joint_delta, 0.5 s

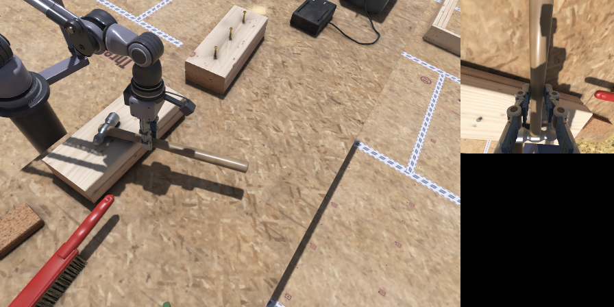R joints -21 19 113 -9 91 -8, 443 127 109, 3 -16 -99, 47 -87 15, 21. Camera 808 -91 707, -28 46 -85, 75 65 11

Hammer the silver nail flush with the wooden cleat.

R558526508603523453479
